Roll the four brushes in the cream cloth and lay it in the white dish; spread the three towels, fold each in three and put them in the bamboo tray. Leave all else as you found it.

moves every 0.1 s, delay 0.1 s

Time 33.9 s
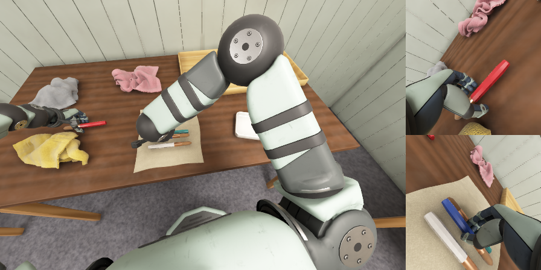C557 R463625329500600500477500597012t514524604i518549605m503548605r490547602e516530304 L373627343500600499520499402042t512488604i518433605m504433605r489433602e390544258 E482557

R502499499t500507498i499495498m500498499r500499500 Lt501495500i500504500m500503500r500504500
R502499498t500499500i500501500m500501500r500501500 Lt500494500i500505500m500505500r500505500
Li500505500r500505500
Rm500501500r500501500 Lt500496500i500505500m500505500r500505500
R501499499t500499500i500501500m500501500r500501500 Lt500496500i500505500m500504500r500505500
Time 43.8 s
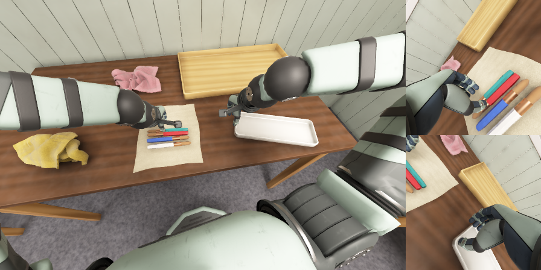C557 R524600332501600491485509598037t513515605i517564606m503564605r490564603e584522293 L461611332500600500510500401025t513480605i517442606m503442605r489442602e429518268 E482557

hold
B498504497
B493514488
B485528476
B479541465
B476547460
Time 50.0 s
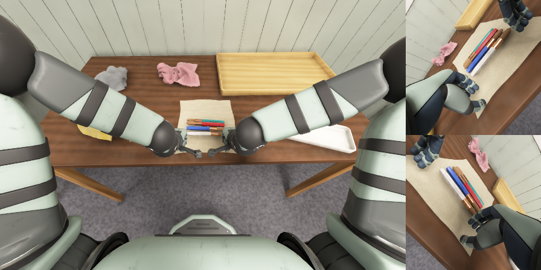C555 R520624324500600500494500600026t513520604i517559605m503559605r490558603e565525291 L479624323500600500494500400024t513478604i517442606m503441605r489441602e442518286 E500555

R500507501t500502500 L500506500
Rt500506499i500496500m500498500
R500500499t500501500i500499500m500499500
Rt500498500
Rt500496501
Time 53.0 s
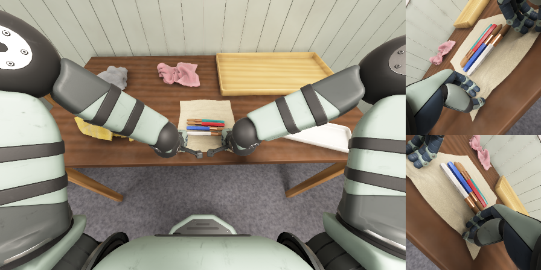C555 R520628326500600500494500600007t512529605i518549605m503548605r490546603e564529295 L479628325501600500495500400012t513474605i517449605m503449605r489451602e444522290 E500555

R500502502t500507499i500494500m500495500r500494500 Lt500493499i500504500m500505500r500505500
R501502501t501508500i500494500m500494500r500494500 L499502500t500494499i500504500m500505500r500505500
Rt501504499i499493498m500494499 L499502499i501504500m500504500r500506500
Rt501505499i499496499m500498500 Lt500496500i501504500m500504500r500506500
Rt502517494i499490496m501495497 Li500505500m500505500
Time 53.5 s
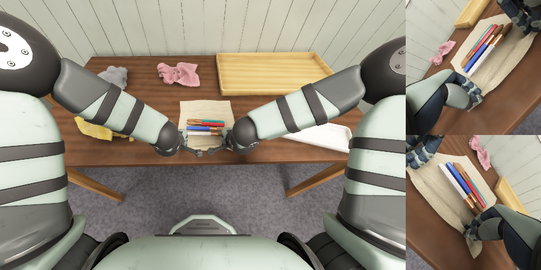C555 R520628327500600500494500600000t512532606i518543606m503542606r490538603e564529295 L479628325501600500495500400000t513468604i518455605m503455605r489460603e444522290 E500555

R501502498t503528489i498485494m501492496 Lt499495500i500505500m500505500
Rt505534483i497482491m501490494 L499503498t499494500i500506499m500506500
Lt499493499m500500499
Rt505533484 Lt500486495i499508497m501505498
Ri496482491 Lt502476489i498513494m501508496
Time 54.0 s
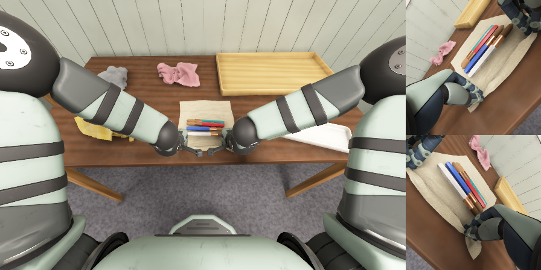C555 R520628327500600500494500600000t512535605i519542606m504542606r490538603e564529295 L479627326501600500495500400000t513467606i518459605m503457606r489462602e444522290 E500555

Lt503469483i497518491m501511494
Lt503471484m501511494
hold
hold
R500500499 L499502499499500501500
R500498500 L499500499
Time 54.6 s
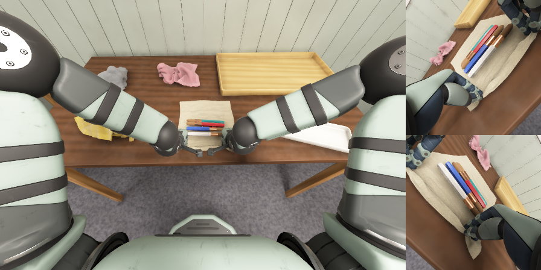C555 R520628327500600500494500600000t512535605i519543606m504543606r490538603e564529295 L479627326501600500495500400000t513464605i518459605m504458606r489462602e444522290 E500555

R500494500499501500500 L498497501499500501500
R500490501 L498492502498500500500
R499488502498500500500 L498489504497500500500
R499488503497500500500 L499488506497500501500t505474486
R500488506496500500500 L499488507497500501500
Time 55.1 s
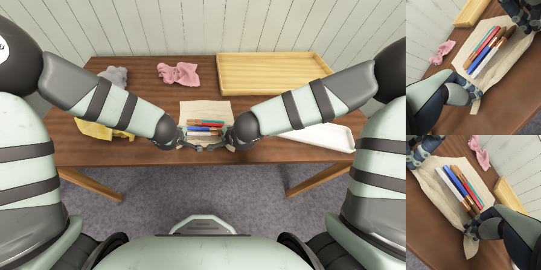C555 R520624327500600497495503600000t512536605i519543606m504543606r490538603e566527293 L479624327500600496495496400000t511461604i518460605m504458606r489462602e441520288 E500555

R500488507496500500500 L499488508496500501500
R500488509495500500500 L500489510495500500500
R500489510495500500500 L500490510495500500500
R500491511495500499500 L499491510495500500500
R500493511495500499500 L499492511495500501500
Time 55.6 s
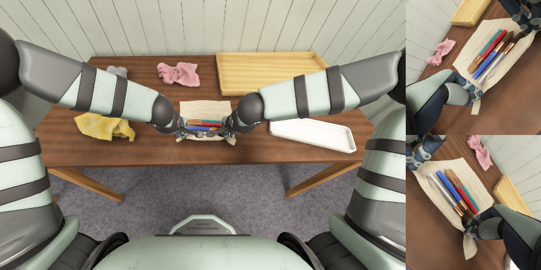C555 R520619332500599489495511599000t512536605i519543606m504543606r490538603e569525290 L479618331499599488495488401000t511461604i518460605m504458606r489462602e438519286 E500555

R500494511495500500500 L499493512495500501500
R501495511495500500500 L500494512495500501500
R501495512496500500500 L500495512495500500500
R500495512496500500500 L500496512495500500500
R500496511496500500500 L499497512496500500500
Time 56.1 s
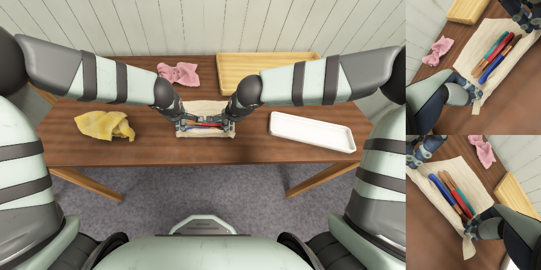C555 R520616338501598480495520598000t512536605i519543606m504543606r490538603e568526291 L478615338498598479495479402000t511461604i518460605m504458606r489462602e437519287 E500555

R500498510496500499500 L499498510497500500500
R500499507497500499500 L500499507498500500500
R501500504498500500500 L500499504498500500500
hold
R501499499500500500500 L499499500
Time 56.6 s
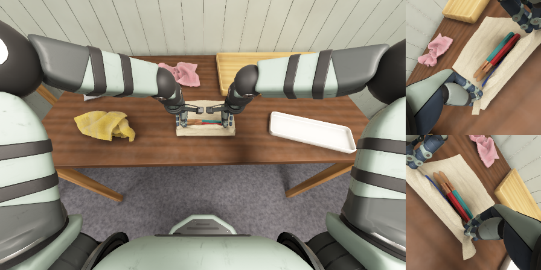C555 R520615342501597474495526596000t512536605i519543606m504543606r490538603e567527292 L479615342499596473495473404000t511461604i518460605m504458606r489462602e439521288 E500555

R500499499 L499500499
hold
hold
R500499500 L500499500500500501500
R500499501499500500500 L500499502499500501500
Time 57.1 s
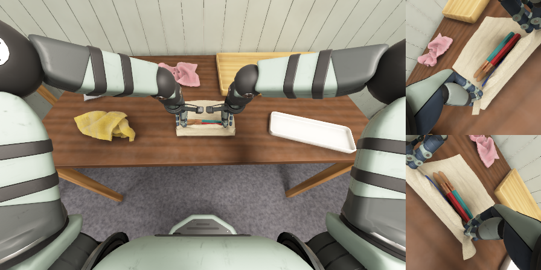C555 R520615342501597474495526597000t512536605i519543606m504543606r490538603e566527293 L479615342499596473495473404000t511461604i518460605m504458606r489462602e439522289 E500555

R500500504497499500500 L500500504497501500500
R500501507496499499500 L500501506496501500500
R499501509495499499500 L500501509495501501500
R499501510494499500500 L500501511495501501500
R499501511494498500500 L501502512494502500500
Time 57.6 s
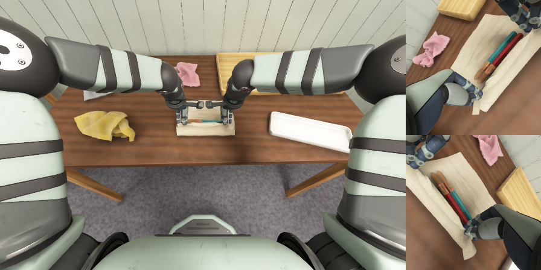C555 R520616346502595468494532594000t512536605i519543606m504543606r490538603e564529294 L479615345497594467494467406000t511461604i518460605m504458606r489462602e441523291 E500555

R500502512494498500500 L501502512494502500500
R500503513494499499500 L500502513494501501500
R499502513495499499500 L500503513495501501500
R499503513495500499500 L500504513495501500500
R499505514495500500500 L500505513495500500500
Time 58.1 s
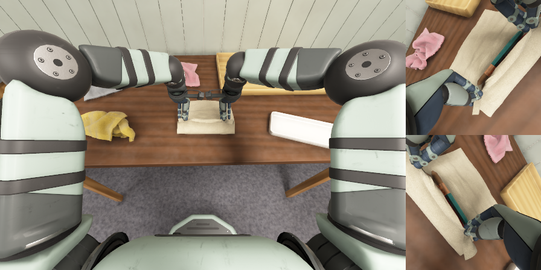C555 R519617353504591458492542590000t512536605i519543606m504543606r490538603e557533298 L479616352495590457492457410000t511461604i518461605m504458606r489462602e446529295 E500555

R500506513495500500500 L500506513495500501500
R501506512496500500500 L500506512496500501500
R501504508497500500500 L500504508497500500500
R500502504 L500501504
L499500501
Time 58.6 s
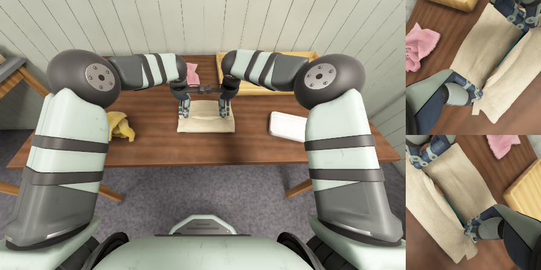C555 R519620359504587451492549587000t512536605i519543606m504543606r490538603e549539302 L479619358495586450492450414000t511461604i518461605m504458606r489462602e452537300 E500555

R500499499500500499500
hold
L500499499
hold
hold
R500500499 L500499500
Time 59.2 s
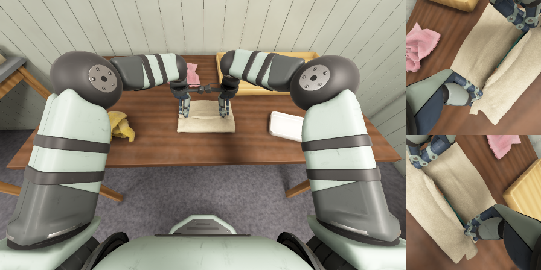C555 R519620359505587451493550587000t512536605i519543606m504543606r490538603e548540302 L479619359495587450492450414000t511461604i518461605m504458606r489462602e453538300 E500555

R500500500 L500500501
R500501503 L500501503
R500501505501500500500 L499502504
R500502506 L500502506501500500500
R500502506501500500500 L500502506502500500500
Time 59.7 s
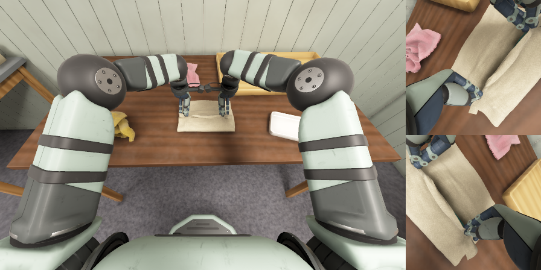C555 R519620361504587451493549587000t512536605i519543606m504543606r490538603e547541303 L479620361495587450492450414000t511461604i518461605m504458606r489462602e453539301 E500555

R500503506502500500500 L500502506
R500503506 L500503506502500500500
R500503506502500500500 L500504506
R500504505502500500500 L499504505502500500500
R500505505502500500500 L500504505502500500500
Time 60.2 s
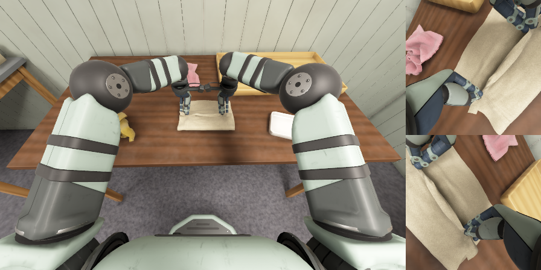C555 R519622365504589454492546588000t512536605i519543606m504543606r490538603e545544304 L479622365496588453492453412000t511461604i518461605m504458606r489462602e455542302 E500555

R500505505502500500500 L500505505502500500500
R500506504502500500500 L500506504502500500500
R500506503502500501500 L500506503503500500500
R500506501502500501500 L500506501
R501505499502500500500 L500506500502500500500
